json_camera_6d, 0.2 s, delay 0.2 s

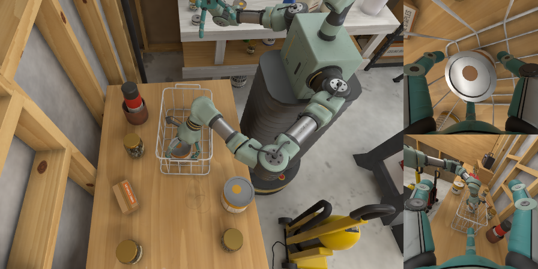R 33 -426 903, 8 92 -38, -99 10 4, 142, tips 0 -82 147, 71 41 147, -71 41 147. L -88 60 986, -39 63 68, -21 -77 60, 108, tips 0 61 146, 53 -31 147, -54 -31 147. Camera 951, 3 -49 -87
{"right": {"position": [0.033, -0.426, 0.903], "rotation": [-0.078, -0.372, -0.925, -0.994, 0.100, 0.043], "gripper": 0.142, "thumb": [0.000, -0.082, 0.147], "index": [0.071, 0.041, 0.147], "middle": [-0.071, 0.041, 0.147]}, "left": {"position": [-0.088, 0.060, 0.986], "rotation": [-0.899, -0.091, -0.429, -0.207, -0.774, 0.598], "gripper": 0.108, "thumb": [0.000, 0.061, 0.146], "index": [0.053, -0.031, 0.147], "middle": [-0.054, -0.031, 0.147]}}

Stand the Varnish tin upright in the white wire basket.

{"right": {"position": [0.034, -0.426, 0.903], "rotation": [-0.076, -0.372, -0.925, -0.994, 0.099, 0.042], "gripper": 0.142, "thumb": [0.000, -0.082, 0.147], "index": [0.071, 0.041, 0.147], "middle": [-0.071, 0.041, 0.147]}, "left": {"position": [-0.075, 0.017, 0.896], "rotation": [-0.888, -0.050, -0.456, -0.259, -0.766, 0.589], "gripper": 0.108, "thumb": [0.000, 0.062, 0.146], "index": [0.054, -0.031, 0.147], "middle": [-0.054, -0.031, 0.147]}}
